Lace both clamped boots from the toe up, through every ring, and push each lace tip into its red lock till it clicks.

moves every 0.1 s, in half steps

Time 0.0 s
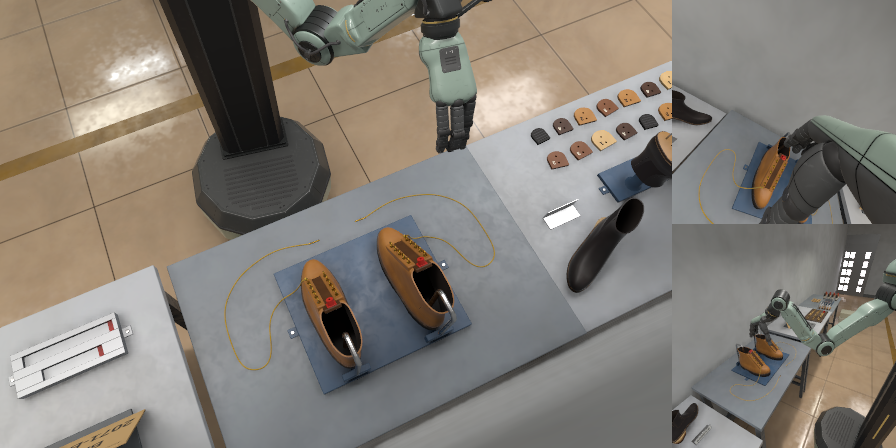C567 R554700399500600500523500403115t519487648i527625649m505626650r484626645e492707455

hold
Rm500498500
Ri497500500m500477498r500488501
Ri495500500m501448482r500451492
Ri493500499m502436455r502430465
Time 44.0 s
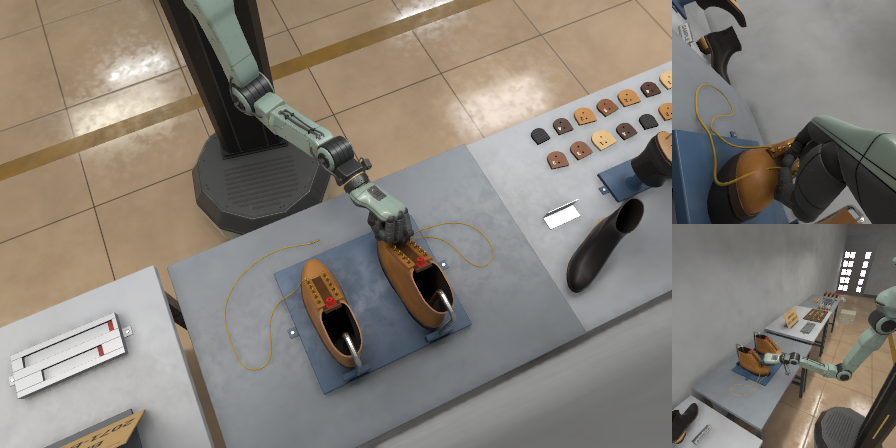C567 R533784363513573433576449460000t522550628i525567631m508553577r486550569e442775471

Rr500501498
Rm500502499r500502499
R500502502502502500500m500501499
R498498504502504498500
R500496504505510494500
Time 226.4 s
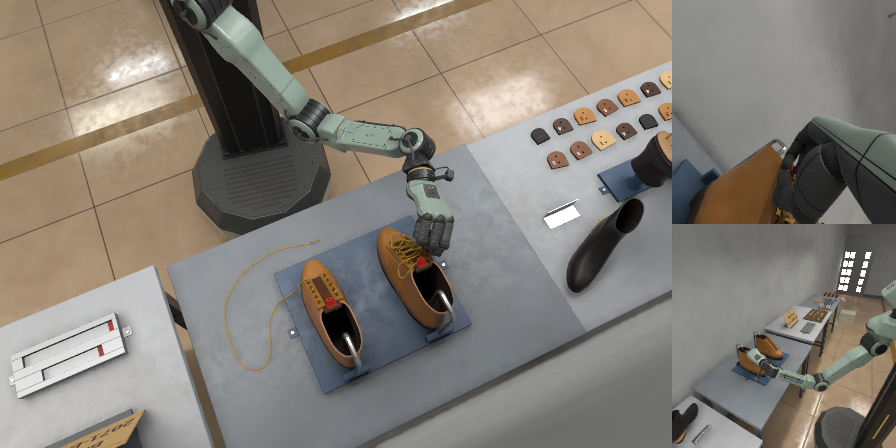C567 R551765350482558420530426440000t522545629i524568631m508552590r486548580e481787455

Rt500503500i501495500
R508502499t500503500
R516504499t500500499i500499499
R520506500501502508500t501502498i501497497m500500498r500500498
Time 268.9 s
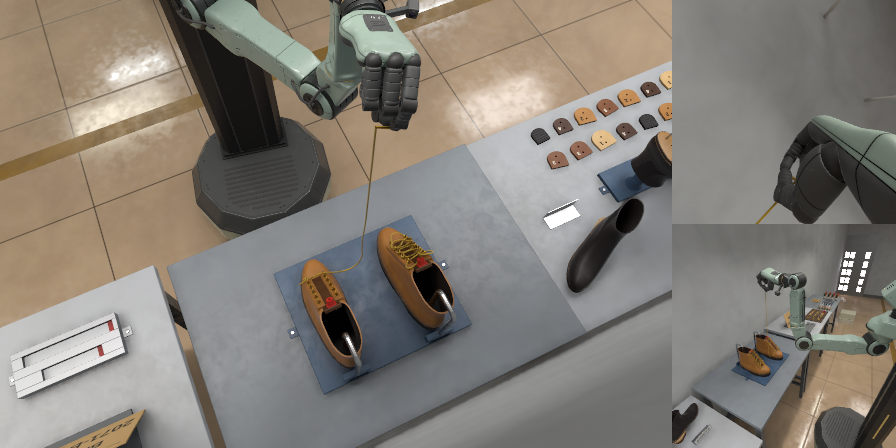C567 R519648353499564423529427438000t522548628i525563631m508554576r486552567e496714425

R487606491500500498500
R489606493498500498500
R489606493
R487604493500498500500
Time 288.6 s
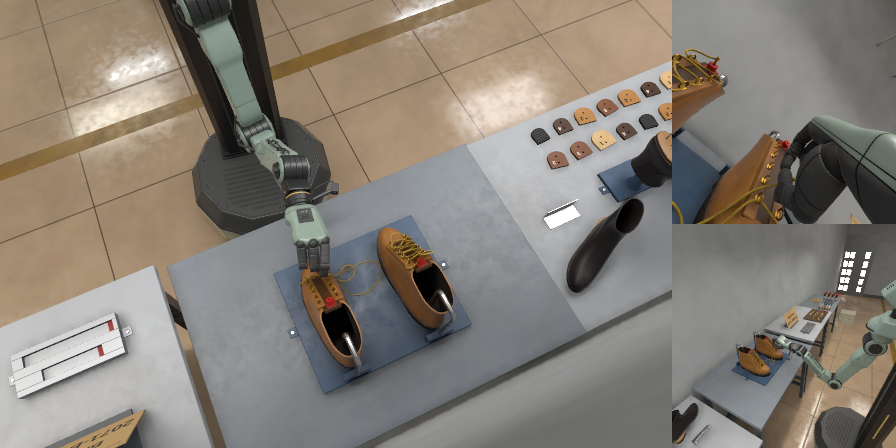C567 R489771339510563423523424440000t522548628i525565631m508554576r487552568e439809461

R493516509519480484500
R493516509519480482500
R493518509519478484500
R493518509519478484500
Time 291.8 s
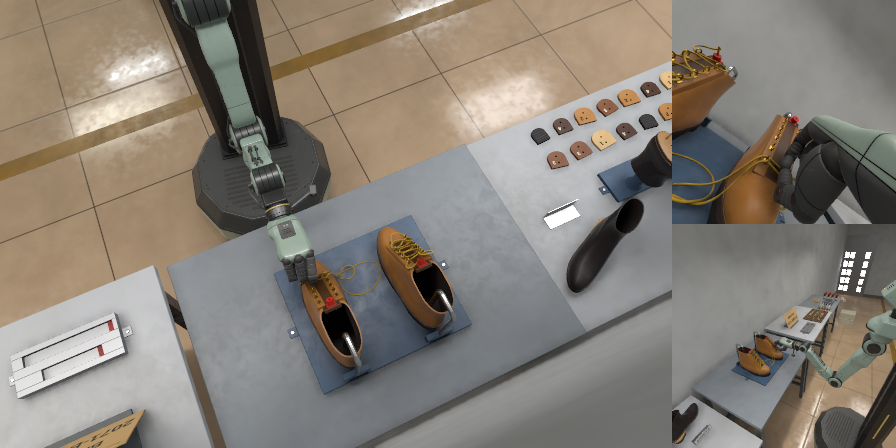C567 R484782339522576438526435429000t522548628i525565631m508554576r487552568e434809459

Ri501494496
Rt501504498i501496497m500500503r500499502
Rt501499499i500502499m500498508r500499506
Rt500495500i499505500m500500510r500496509
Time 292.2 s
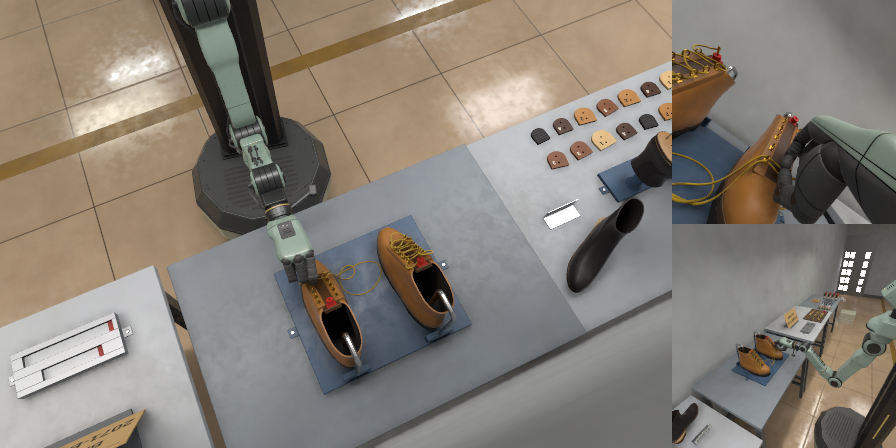C567 R483782339522576438526435429000t522547628i525565630m508552581r487551572e434809459

Rt500494500i499506500m500500507r500497508
Rm500500507r500499506
Rt500498500i498505501m500499504
Rm500500502r500500502
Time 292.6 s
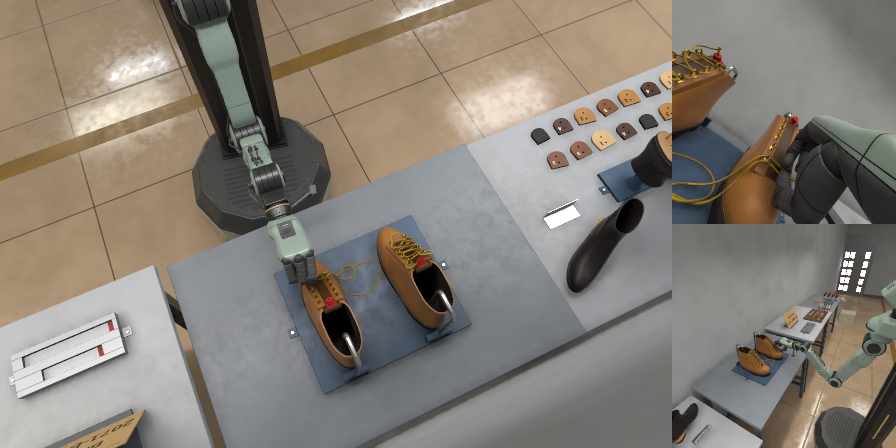C567 R484782339522576438526435429000t522542628i525569630m508552589r487549579e434809459

R496498500i498504502m500500501
R495492506
R491486511500498498500
R485484511501494492500
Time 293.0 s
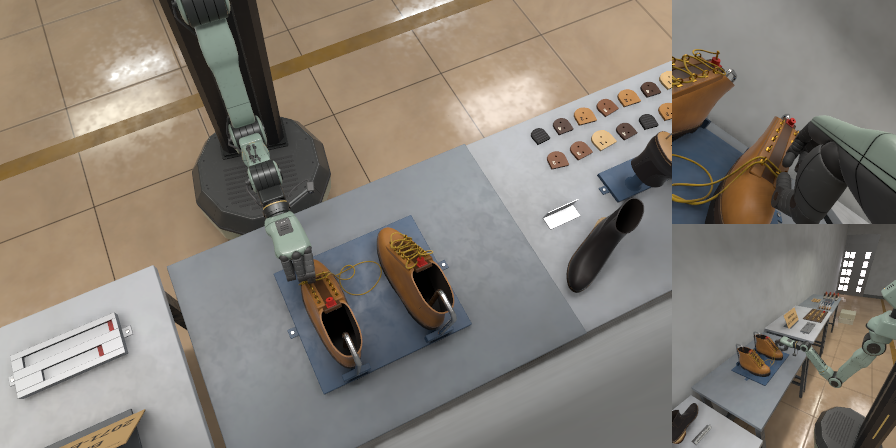C567 R482780341523575438526434430002t522542628i524573632m508552590r487548580e433809460

R478486506503488486500i500498499
R476494496504482480500
R475502488504480476500
R481508484504482478500i500499500
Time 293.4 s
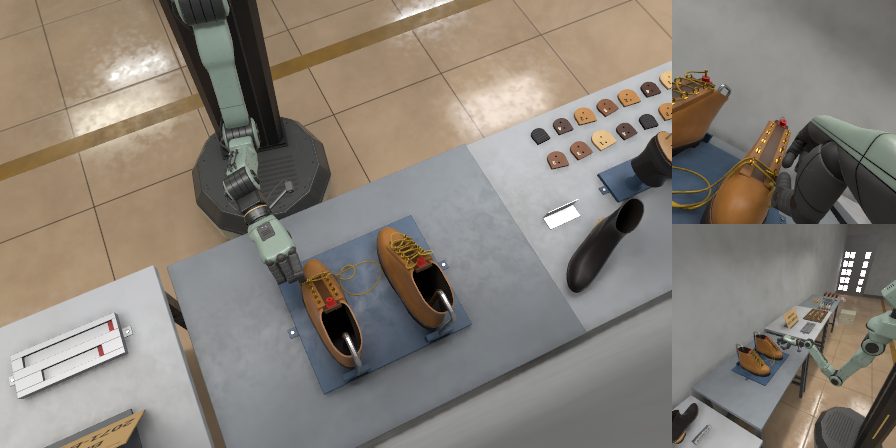C567 R478779340540572444525432431001t522542628i524571631m508552590r487548580e428809459

R491512483504486482500i500499500
R497508490501492490500
hold
R500500500
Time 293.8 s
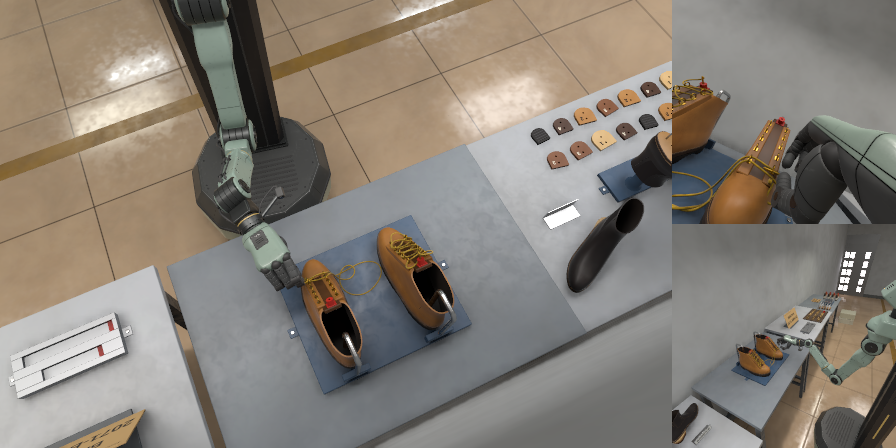C567 R477780338550569448524431432000t522542628i524571631m508552590r487548580e426809458

hold
hold
R503504494506494497500
R505508488508490495500
R505508490506492497500
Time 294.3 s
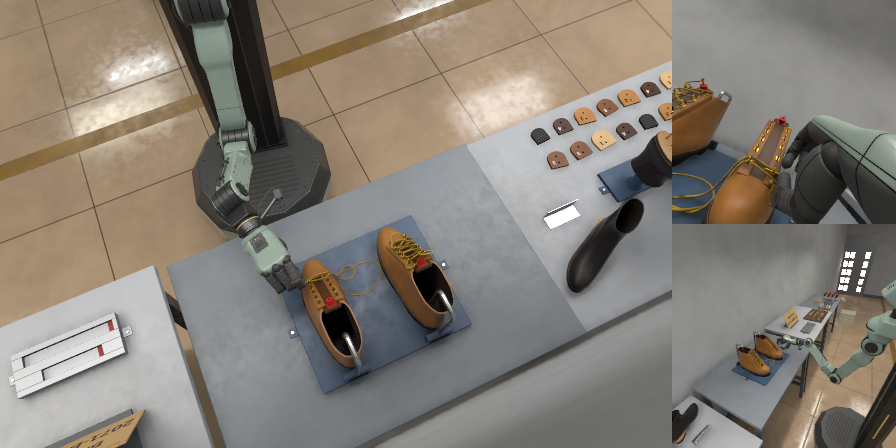C567 R478781337553570452526433430000t522542628i524571631m508552590r487548580e426808455

R505506494
R506506496
R504506498
hold
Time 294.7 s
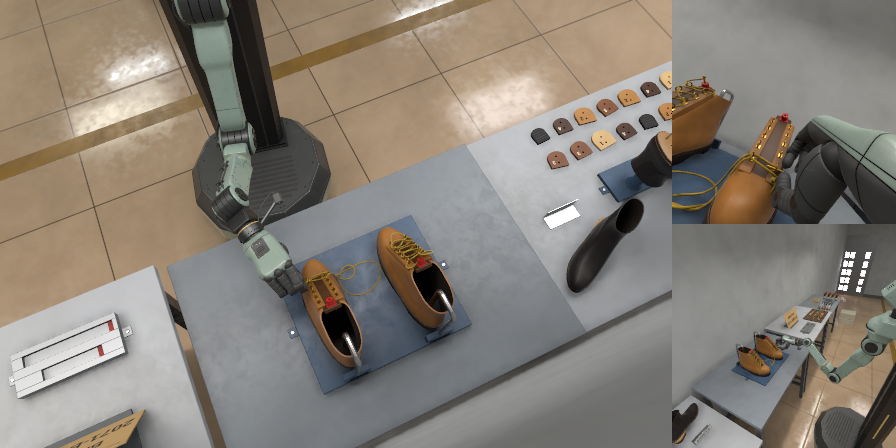C567 R479782336554571454527434430000t522542628i524571631m508552590r487548580e426808454

hold
R502500500t500501501i500498500
Rt500504501i501495500
hold
Rt501505500i501495500
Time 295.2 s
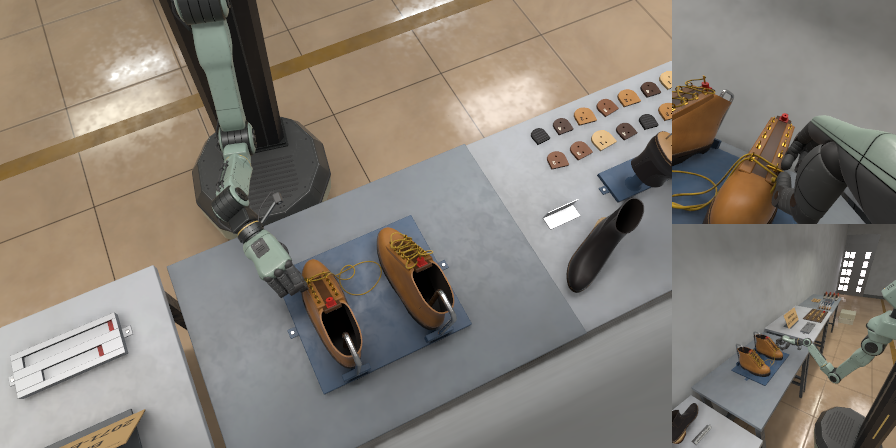C567 R479782336554571454527434430000t522544629i525567631m508552590r487548580e426808454

Rt500505499i500495499
Ri500495499
Rt500504500i500495499
Rt501502499i501498499m500500499r500500499
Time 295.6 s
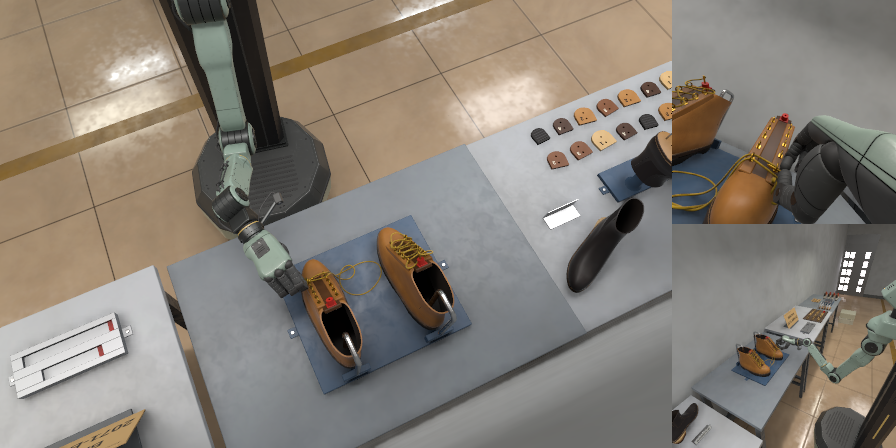C567 R479782336554570454527434430000t522547629i525563631m508552590r487548580e426808454

Rt501505497i501495497m500500497r500500497
Rt501507496i501493496m500499496r500500496
Rm500500496r500500496
Rm500500496r500500496
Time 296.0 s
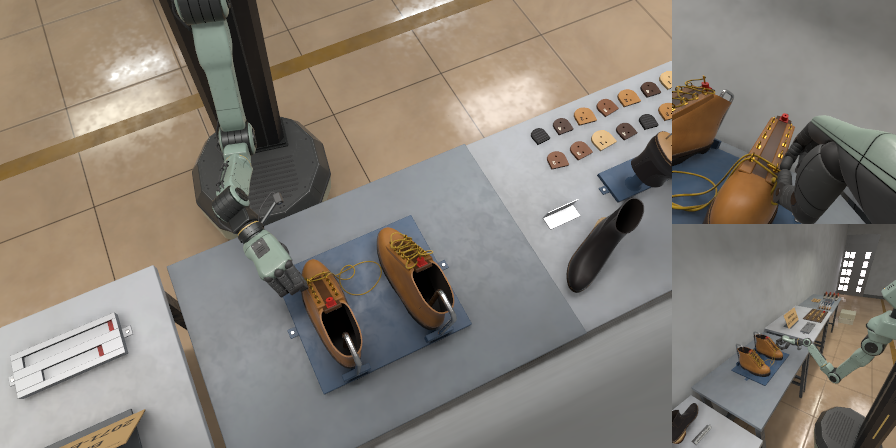C567 R479782336554570454527434430000t522547629i525563631m508552586r487548576e426808454

R498502498m500500496r500500497
R492502495m500500496r500500497
R485500491m500500496r500501497
R481500490
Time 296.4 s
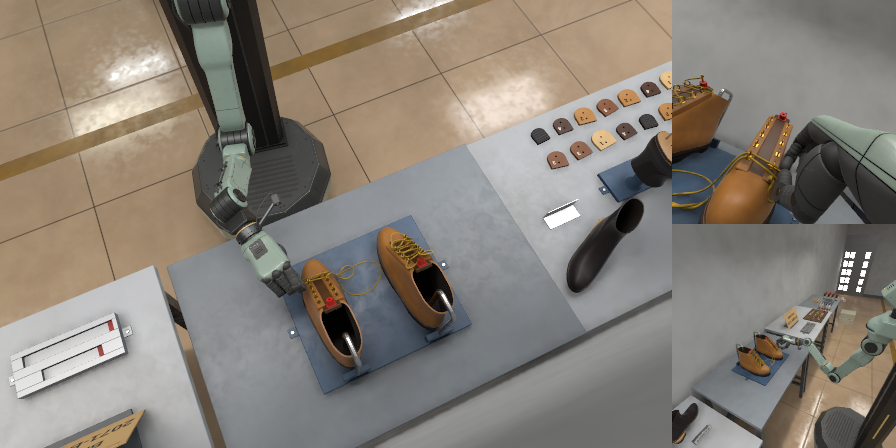C567 R478783335554570454527434430000t522547629i525563631m508552581r487549572e426807453

R479498492m500500496r500501497
R476492496
R472486502
R471476511m500502498r500502498
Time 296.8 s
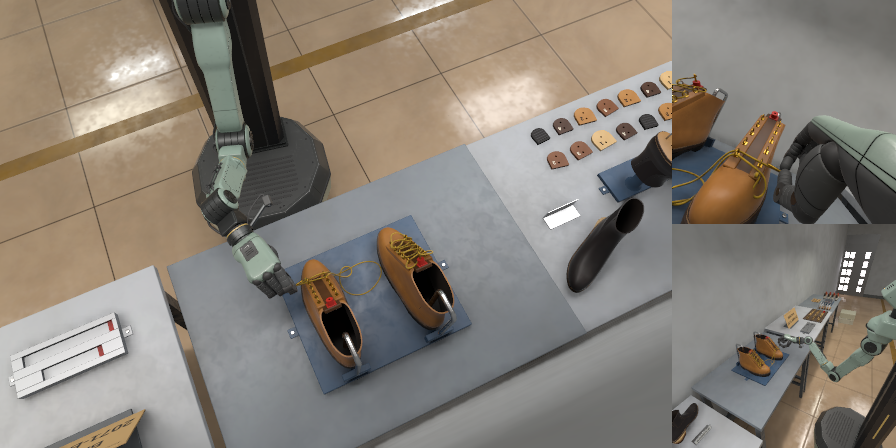C567 R472781334554571454527434430000t522547629i525563631m509552577r487550569e424807452

R473462514
R479444512
R486428503
R492412497500498500500
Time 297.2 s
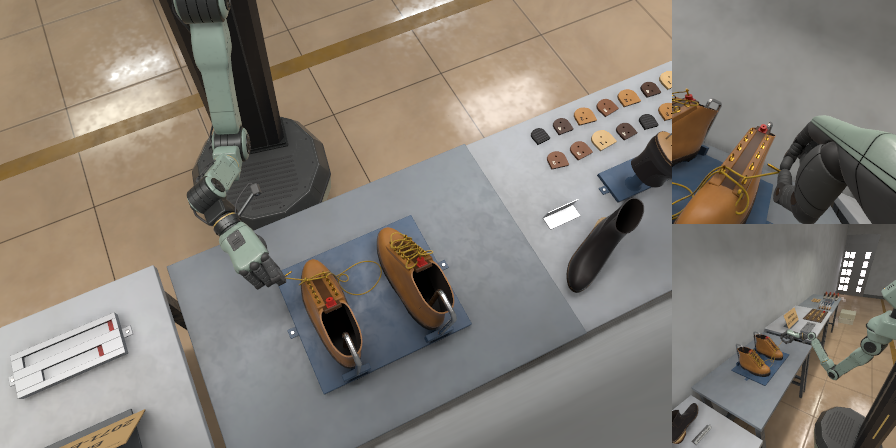C567 R468769336554570454527434430000t522547629i525563631m509554576r487551567e422805448

R491400493
R491396493
R491396493500498498500
R491394493498498498500
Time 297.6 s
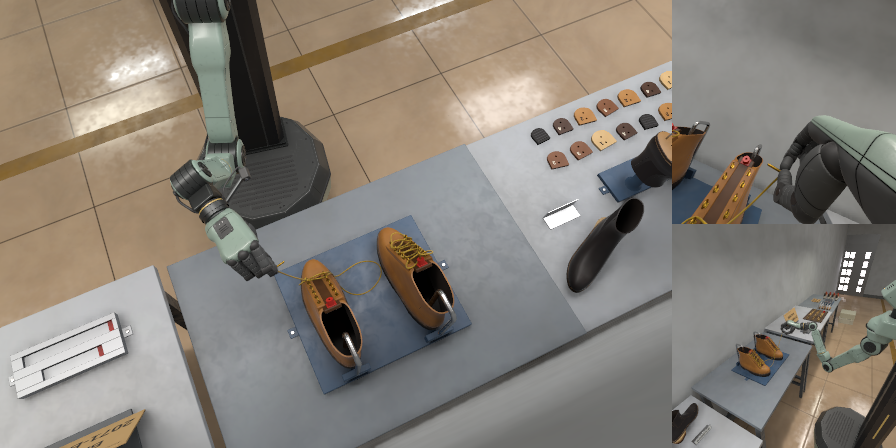C567 R466749335554570454527433430000t522547629i525563631m509554576r487551567e421795432

R491394493
R492396495
R492396495498498500500
R491394493
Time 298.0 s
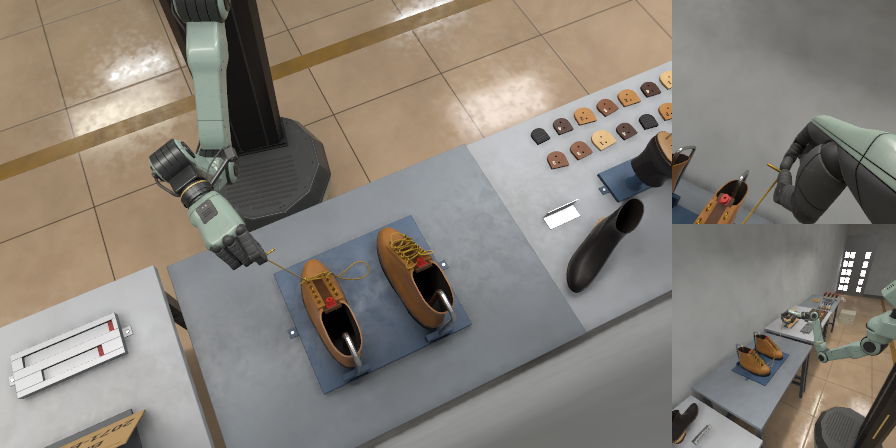C567 R464723333555569454528432432000t522547629i525563631m509554576r487551567e420781417

R491396491498500498500
R491396493498500498500
R492394495
R494394495498498500500
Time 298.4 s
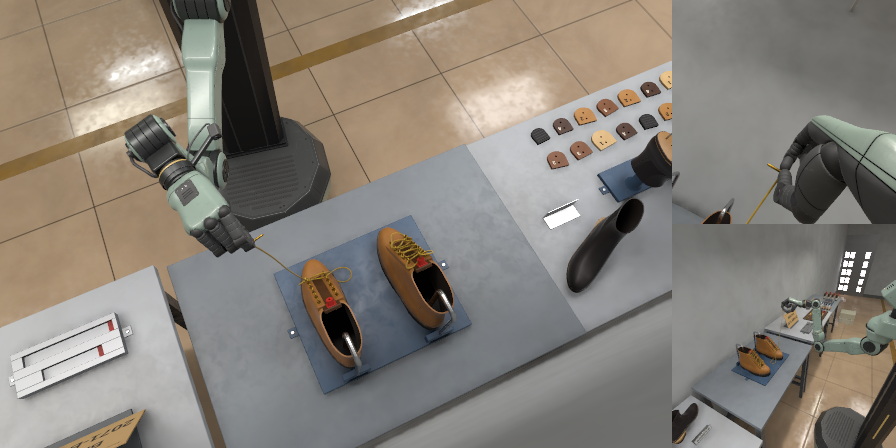C567 R462702332556569454528432432000t522547629i525563631m509554576r487551567e418763404

R493396493498498498500
R491396493
R489396493
R491394493498500500500
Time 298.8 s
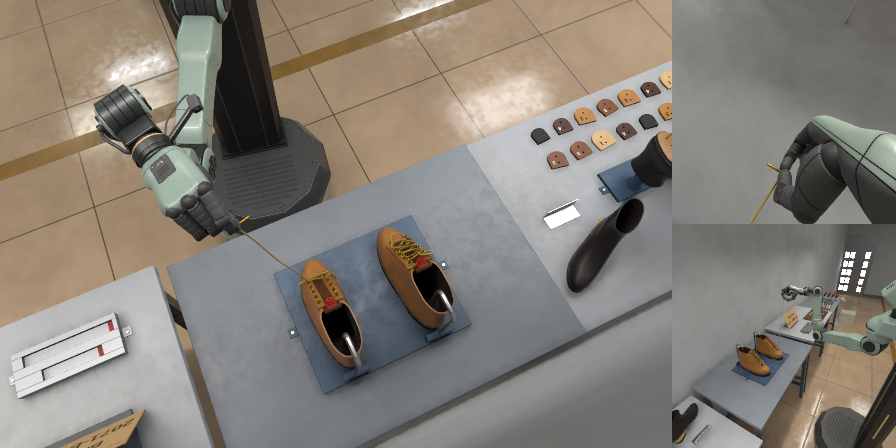C567 R461679330557568454528431433000t522547629i525563631m509554576r487551567e416742395

R492396495
R492396495498498498500
R491396493
R491396493496500498500
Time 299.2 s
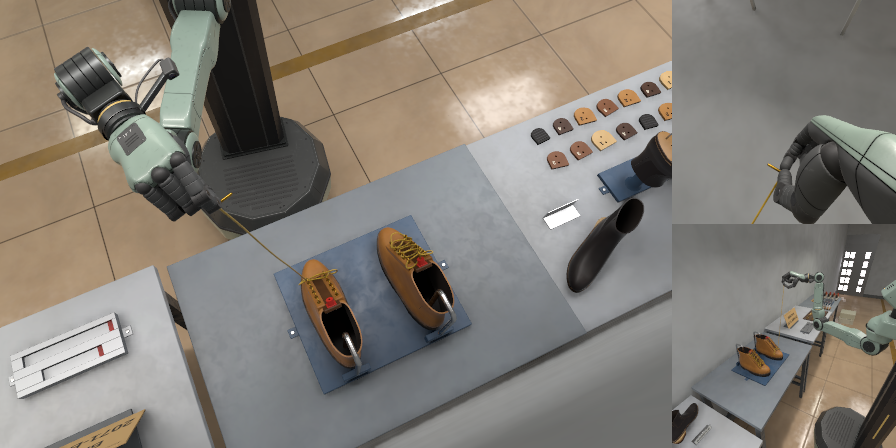C567 R458653328558568454529431434000t522547629i525563631m509554576r487551567e414720391

R492398495
R494408495
R494418495498500498500
R494434497
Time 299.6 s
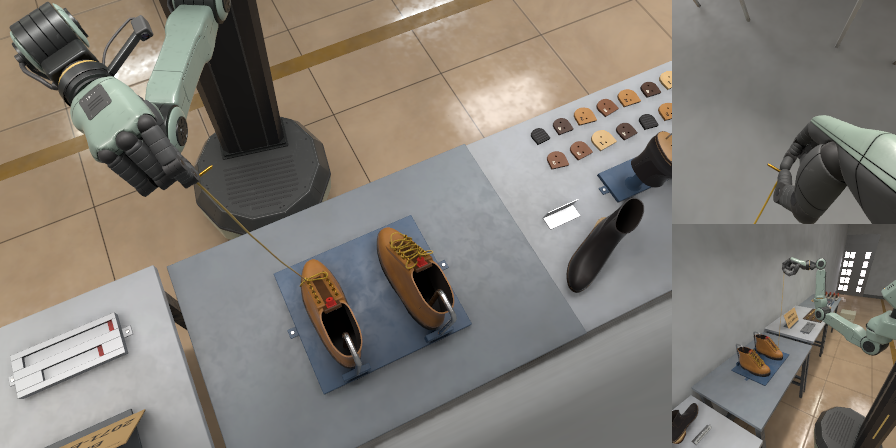C567 R457634327558567454529430435000t522547629i525563631m509554576r487551567e413699392

R496452496
R500474498
hold
R500500500
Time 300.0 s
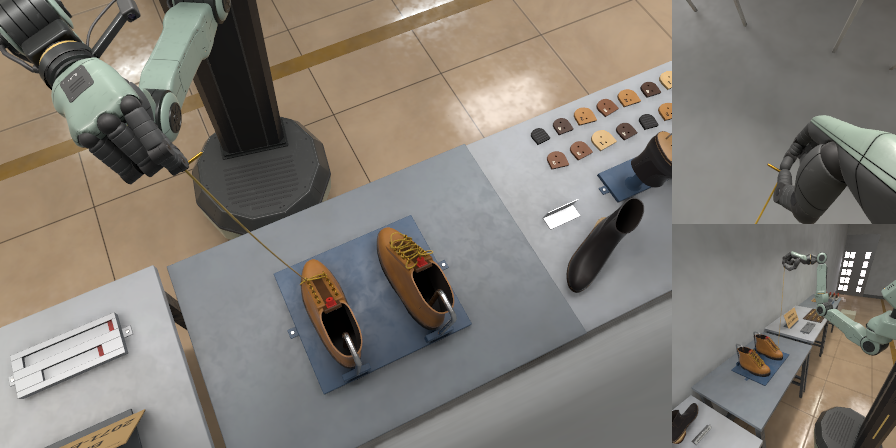C567 R456625327558567454529430435000t522547629i525563631m509554576r487551567e412692394

hold
hold
hold
hold
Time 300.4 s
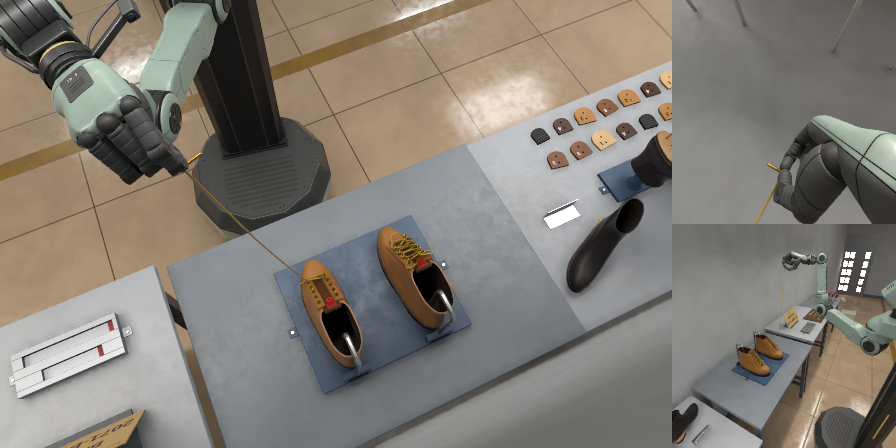C567 R456625326558566453529429435000t522547629i525563631m509554576r487551567e412693394

hold
hold
hold
hold
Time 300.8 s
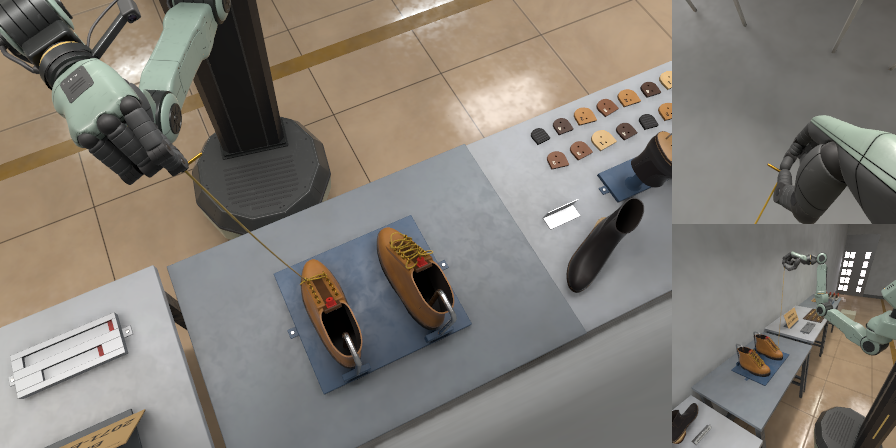C567 R456625326558566453529429435000t522547629i525563631m509554576r487551567e412693394

hold
hold
hold
hold
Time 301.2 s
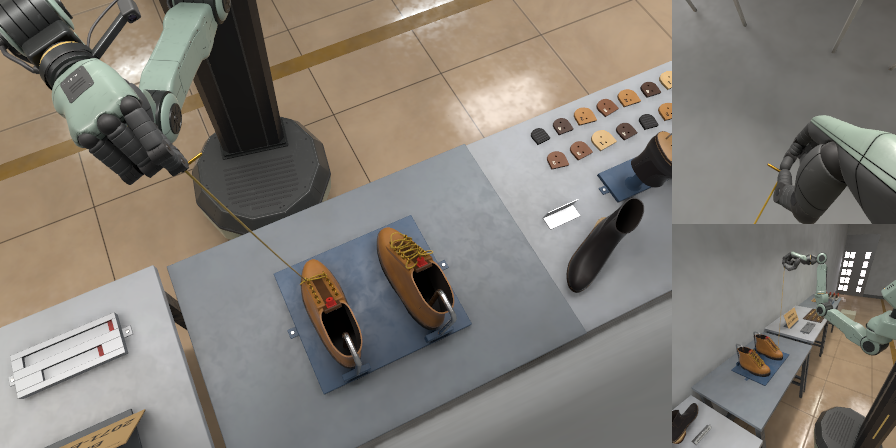C567 R456625326558566453529429435000t522547629i525563631m509554576r487551567e412693394

R502520500
R504542502500502502500
R506562499500504504500
R508574501500504504500
